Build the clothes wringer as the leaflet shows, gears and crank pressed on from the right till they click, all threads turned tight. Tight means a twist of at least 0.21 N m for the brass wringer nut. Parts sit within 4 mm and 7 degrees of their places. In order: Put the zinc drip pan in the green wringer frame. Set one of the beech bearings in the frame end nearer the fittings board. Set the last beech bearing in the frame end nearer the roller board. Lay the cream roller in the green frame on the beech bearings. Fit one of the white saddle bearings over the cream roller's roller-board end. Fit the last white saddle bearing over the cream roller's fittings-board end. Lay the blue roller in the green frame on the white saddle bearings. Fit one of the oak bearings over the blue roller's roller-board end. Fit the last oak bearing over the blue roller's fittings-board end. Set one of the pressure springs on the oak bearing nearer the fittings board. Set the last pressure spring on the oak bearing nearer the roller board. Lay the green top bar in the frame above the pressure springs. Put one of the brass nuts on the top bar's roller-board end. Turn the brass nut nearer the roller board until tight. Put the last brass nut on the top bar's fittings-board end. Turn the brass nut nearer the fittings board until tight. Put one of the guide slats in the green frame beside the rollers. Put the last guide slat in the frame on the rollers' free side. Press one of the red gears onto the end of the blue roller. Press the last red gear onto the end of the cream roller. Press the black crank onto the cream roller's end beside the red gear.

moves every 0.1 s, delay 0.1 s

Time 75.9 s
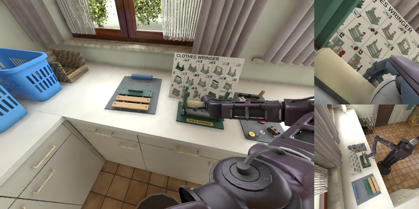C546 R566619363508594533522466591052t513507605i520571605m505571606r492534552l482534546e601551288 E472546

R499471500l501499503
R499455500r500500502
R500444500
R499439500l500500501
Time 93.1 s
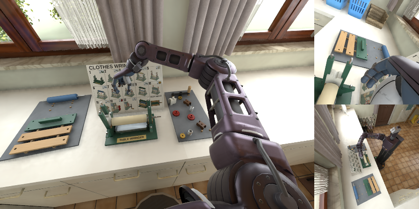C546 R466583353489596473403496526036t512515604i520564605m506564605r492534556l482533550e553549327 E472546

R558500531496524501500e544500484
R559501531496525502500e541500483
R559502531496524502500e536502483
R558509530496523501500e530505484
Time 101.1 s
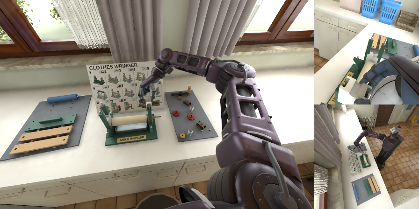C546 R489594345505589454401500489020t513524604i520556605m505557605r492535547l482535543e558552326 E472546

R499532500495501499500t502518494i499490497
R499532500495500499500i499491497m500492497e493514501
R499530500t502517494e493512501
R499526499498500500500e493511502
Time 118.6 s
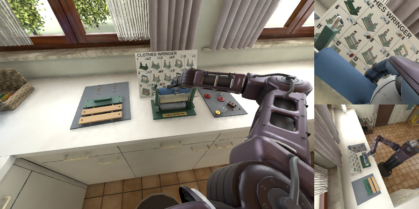C546 R525604377498599517488483598035t512516604i520563605m505564605r492536547l482535543e584552309 E472546

R499503498
R499503498
R500503499
R500503499e499498500
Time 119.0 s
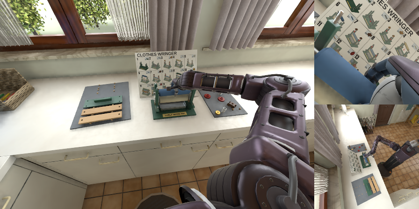C546 R525606377498599517488483598035t512516604i520563605m505564605r492536547l482535543e584552310 E472546

R499503498
R499503498
R499503498
R500503498
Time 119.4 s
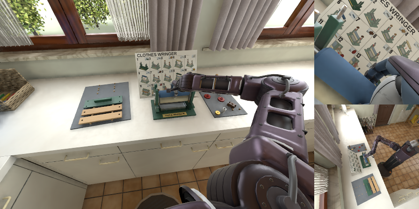C546 R524608377498599517488483598035t512516604i520563605m505564605r492536547l482535543e584553310 E472546

R500502498
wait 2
R499500499t503525493i499488498m500488496
Rt501509499i500496500m500496499
Rt500499500i500501500m500501500
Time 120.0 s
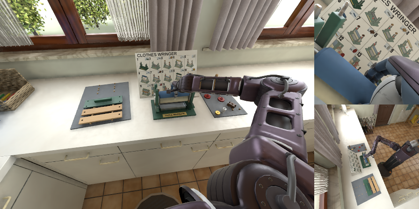C546 R524609377498599517488483598035t512516604i520563605m505564605r492536547l482535543e583553310 E472546

Rt500497500i500503500m500503500
Rt500495500i500505500m500505500
Rt500491500i500509500m500509500r500499503l500499503
Rt500494500i500505500m500505500
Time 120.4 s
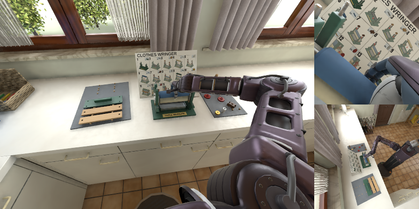C546 R524609377498599517488483598044t512512605i520568606m505568605r492536547l482535543e583553311 E472546

Ri500501500m500501500r500498506l501498505
R500497499t501500500l500500503
R500485499r500500503l500500502
R499469499t500501500r500500502l500500501
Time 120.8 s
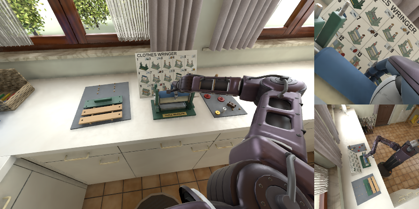C546 R525609377498599517488483598052t512507605i520571606m505571605r492534553l482534548e584553310 E472546

R499453499t500501500l500500501
R499445498t500505500i500496500m500495500r500500502l501499502
R501448498500501500500
R506458498500502501500t500505500i500496500m500495500
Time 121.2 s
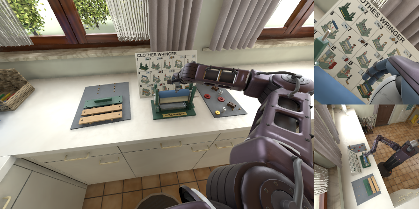C546 R525591377498598517488483598047t513510605i520569606m505569605r492534555l482533549e585549309 E472546

R518474496500506502500t500504500i500496500m500496500
R531486494500511504500t500508499i500496499m500496499
R546495491499516506500t500502500i500497500m500498500
R556500490499520508500t501512498i499493499m500494499r500500499l500500499
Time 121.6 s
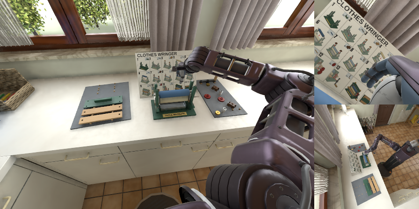C546 R533581376495598517499483598035t513516604i520564605m505563605r492534555l482533550e591549303 E472546

R559508489499525509500t500498500i500500501m500501500r499500500l499500500
R556516489499528510500i500502500l500500501
R545526491498530511500l500500501e514512477
R535534493498531511500i500501500e508510485
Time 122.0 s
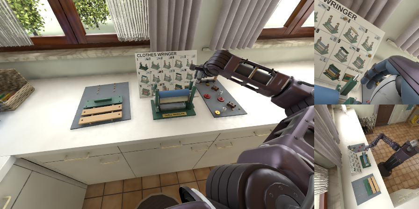C546 R555585372488598519534486593034t513517604i520563605m505563605r491534555l482533550e599554291 E472546

R526538495498531511500e502507494
R520538496498528510500r501500500e500503499
R514532497499523508500e498502501
R510523498499517506500
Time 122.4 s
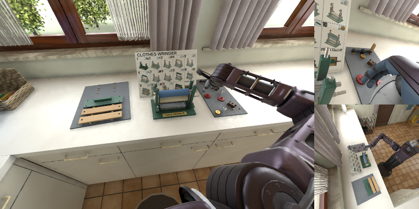C546 R565599370482596522569496573036t513515604i520564606m505564605r492534556l482533550e600555290 E472546

R505512498
R501504499500504501500
R499500499500501500500
hold
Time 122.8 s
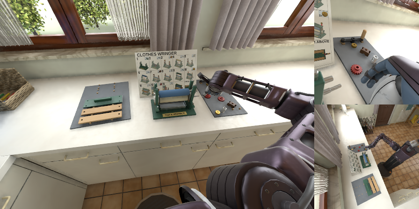C546 R568604370481595524577499564036t513515604i520564606m505564605r492534556l482533550e599556290 E472546

hold
B501498500
B502491500
B504481500
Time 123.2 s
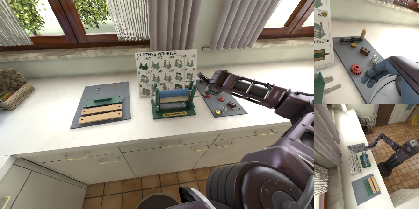C546 R568603370481595524577499564036t513515604i520564606m505564605r492534556l482533550e600556291 E472546

B506470500
B509461499
B511454499
B512449499
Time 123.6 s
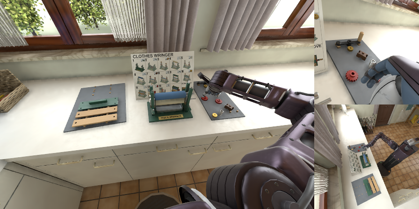C546 R568603370481595524577500564036t513515604i520564606m505564605r492534556l482533550e602556293 E472546

B512446500
B512444500
B512445500
B512446499
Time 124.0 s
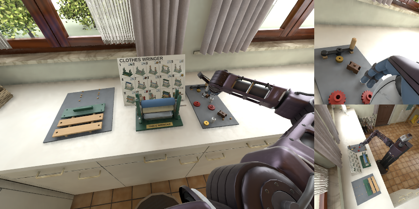C546 R568604370481595524577500564036t513515604i520564606m505564605r492534556l482533550e602556292 E472546

B511452499
B509459499
B507467500
B505476500
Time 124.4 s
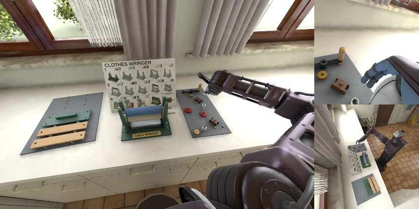C546 R567604369481595523577500564036t513515604i520564606m505564605r492534556l482533550e600555290 E472546

B503486500
hold
hold
hold
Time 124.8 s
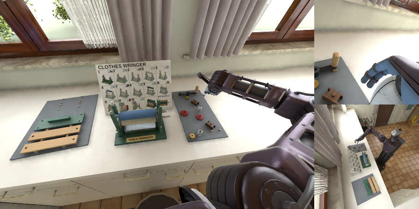C546 R567604369481595524577500564036t513515604i520564606m505564605r492534556l482533550e599555290 E472546

hold
hold
R500509507
R497518514
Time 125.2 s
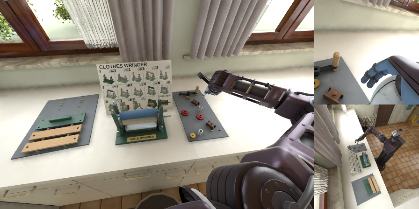C546 R568604370481595524577500564036t513515604i520564606m505564605r492534556l482533550e599555291 E472546

R495527521
R496532524500500500500
R497532522
R497530518
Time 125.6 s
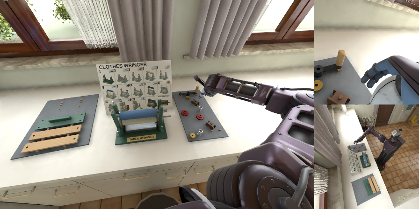C546 R567615378481595523577500564036t513515604i520564606m505564605r492534556l482533550e594555299 E472546

R498525510
R499520503
R499512499
hold
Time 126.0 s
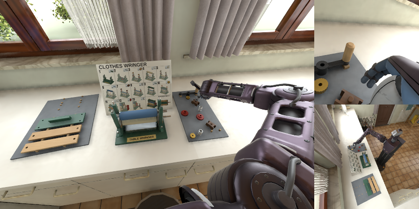C546 R566624382481595523577500564036t513515604i520564606m505564605r492534556l482533550e590556303 E472546

hold
hold
R499508499
R498516498500500501500
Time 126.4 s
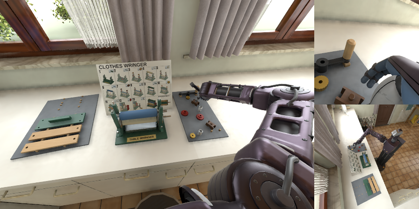C546 R566626382481595524577500564036t513515604i520564606m505564605r492534556l482533550e590556304 E472546

R498520498
R499517499t500506500i500493499m500495500
R500511499t500512500i500488499m500489500
Ri500490500m500489500
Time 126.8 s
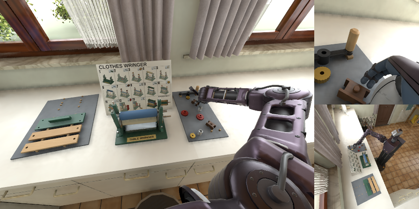C546 R566633382480595524577501564026t513520604i520557605m505559605r492534556l482533550e588558305 E472546

Rt500506499i500498500m500498499l500500499
Rt501515495i499494498m500496497r500500498l500500498
Rt503526490i498488495m499490495l501500498
Rt503525490i498486495m499489495r500500497l501500498
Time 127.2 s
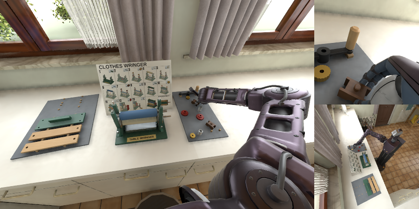C546 R566633382480595524577501564021t512524604i520556605m505557605r492534554l482533549e588558306 E472546

R499499499t503526490i498484495m499486495l501500498
Rr499500498
Rt503526489r499500498l500500498
Rr500500498l500500498
hold
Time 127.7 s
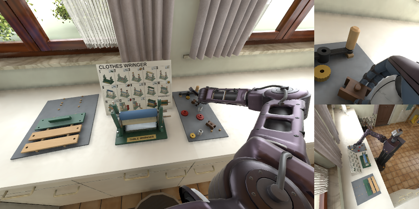C546 R566633381480595524577501564020t512524604i520556605m505556605r491534551l482533546e588558306 E472546

R499491499r500500498l500500498
R499477499
R493465497500497500500
R484461494500492500500r500501498l500501499
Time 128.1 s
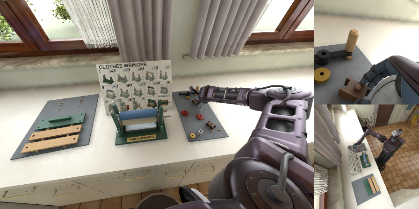C546 R566627381480595524577501564020t512524604i520556605m505556605r492534549l482533544e590557303 E472546

R471461489500486500500
R460462485500480500500
R452462482500476500500
R448462481500473500500
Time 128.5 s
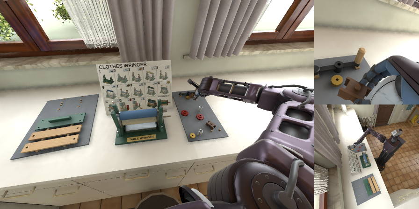C546 R554613377475595519562501578020t512524604i520556605m505556605r492535548l482534543e593555300 E472546

R446460480499472500500
R445460480499472500500
R445461480500473500500
R445462480500473500500
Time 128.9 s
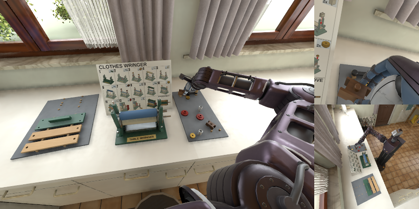C546 R533597369471595508530501595020t512524604i520556605m505556605r492535548l482534543e592552301 E472546

R445464480499471501500
R443465480499469501500e483481516
R444472480499468501500e480480518
R446478481500466500500e479483518
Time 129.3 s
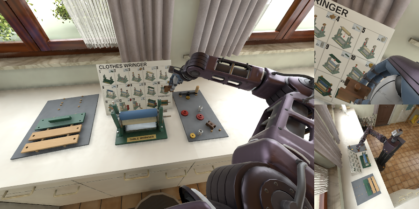C546 R512584362469595496491501600020t512524604i520556605m505556605r492535548l482534543e586546308 E472546

R448488481500465500500e478489518
R451494483500465501500
R452499483499465501500
R453500483499465501500
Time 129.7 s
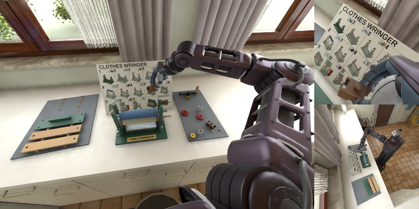C546 R493579354475595482447502585020t512524604i520556605m505556605r492535548l482534543e576542316 E472546

R452500483500465500500
R452500483500465500500
R453500482500465500500
R453500482500465501500
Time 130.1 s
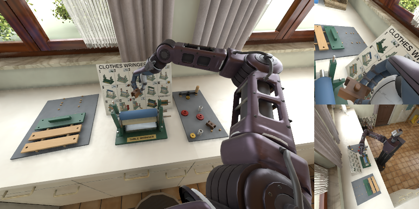C546 R475579348486595472414503552020t512524604i520556605m505556605r492535548l482534543e560543324 E472546

R454500482500466501500e447503516
R455500482500467501500
R460502484500470501500
R468506486500477501500i498484494m500488495r500501499l500501499
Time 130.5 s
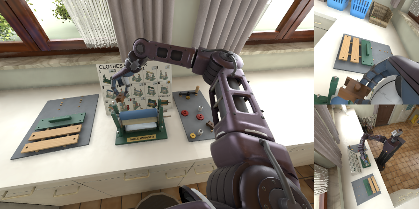C546 R457579341499595467400502509020t512524604i520556605m505556605r492535548l482534543e539545329 E472546

R479512490501485500500
R490520494501492500500
R498519498
R500511499
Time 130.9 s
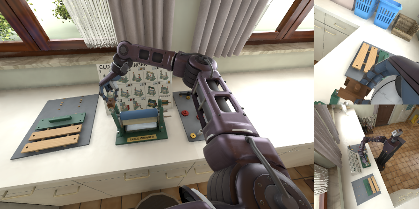C546 R451585338505595468401502490020t512524604i520556605m505556605r492535547l482535542e532549330 E472546

hold
R499500498
hold
hold
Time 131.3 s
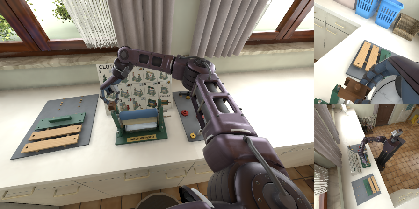C546 R451587338505595468401501490020t512524604i520556605m505556605r492535547l482535542e532550330 E472546

R500499499
hold
R500500497500501499500
R501502497
R501503497
R500505498
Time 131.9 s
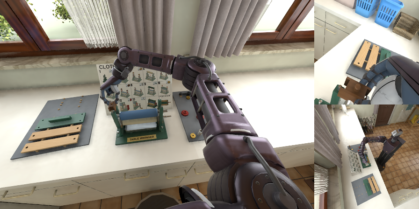C546 R451588338505595468400502490020t512524604i520556605m505556605r492535547l482535542e532550330 E472546

R499505499
R499506499
R500505498501500500500
R500505498
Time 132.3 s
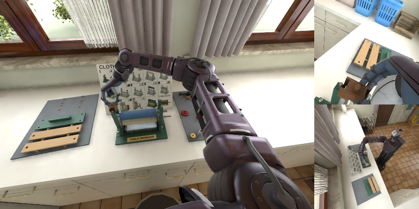C546 R451590338505595468400502490020t512523604i520555605m505556605r492535547l482535542e532551330 E472546

hold
hold
hold
R500509499t504525490m499489496r499501500
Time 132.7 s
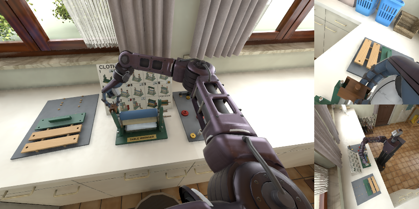C546 R451591338505595468400502491020t512523604i520555605m505556605r492535547l482535542e532551330 E472546

R500520499t504523492i498486496m499490497e501507501
R500527499t503521493i498487496m500491497
R500525499t503519494
R500517498t502518494i498487496m500492497
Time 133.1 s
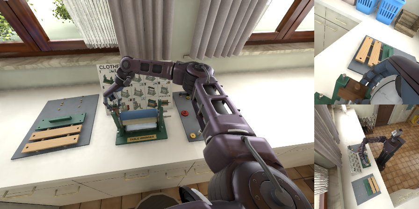C546 R451599338505595468400502491020t513523604i520556605m506557605r491536547l482535542e533556330 E472546

Ri498488496
Rt502517494
Rt502517495
R500500499
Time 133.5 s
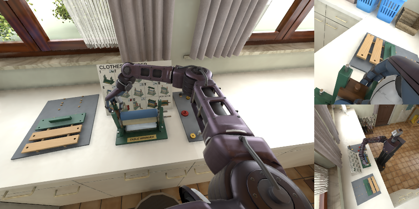C546 R451602338505595469400502491021t513523604i519556605m506557605r491536547l482535542e533556330 E472546

Rt501508498i500494499m500496499
Rt500501500i500501500m500500501
Rt500498500i500502500m500502500
Rt500496500i499504500m500504500
Rt500493500i500504500m500505499r500500501l500500501
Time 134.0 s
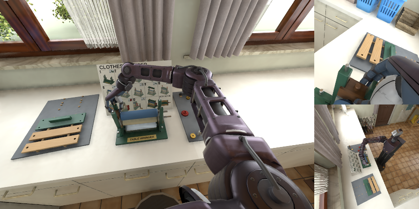C546 R451602338505595469400502491024t513523604i519559606m506560606r491536547l482535542e533557330 E472546

Rt499492500r501497503l500499502
Rt499491501m500501500r500499504l501498505
Rt499491501r500498504l501499503
R500491498501500500500t499491501r500500505
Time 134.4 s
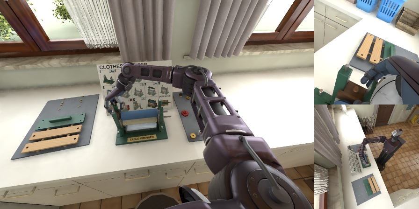C546 R451602338505595469400502491030t513520603i520562606m506563605r491534551l482533546e533557330 E472546

R501475499503500500500t498490501l500500501
R500461499506500501500t499496501
R500455498507500501500t500502500r500500502l500500501e505473499
R504460497507502501500i500501500m499501500l500500501e511474498
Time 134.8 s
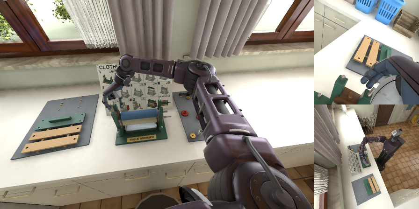C546 R451590338504597475400502491037t512513605i520562606m506562605r492534555l482533547e534550330 E472546

R514472497505507501500l500500501e523480497
R530485499503514501500m500501500l500500501e542486494
R547493499501522501500l500500501e560492489
R560497499500527501500l500500501e571497482
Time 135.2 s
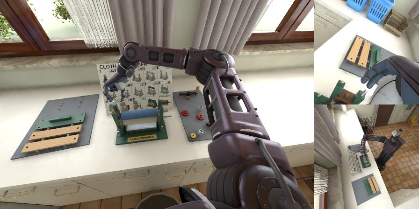C546 R462582338499598479400501508036t512515604i520563606m505563605r492534556l482533549e549543328 E472546

R567499498499531502500e576500473
R570499498499533502500l501500501
R570499498499534502500
R570500498499534501500
